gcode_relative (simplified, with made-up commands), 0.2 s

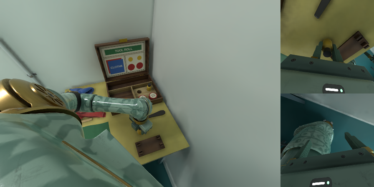R 186 -193 606, 0 0 -100, 0 -100 0, 110. L 304 214 813, -1 0 -100, -7 -100 0, 30. Base. Head 41 49. Camera 119 52 1389, 50 43 -75, 66 -75 0

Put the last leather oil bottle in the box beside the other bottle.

T2 G91 G1 X0.1 Y0.1 Z13.2 A0.0 B0.0 C0.0 S25.7
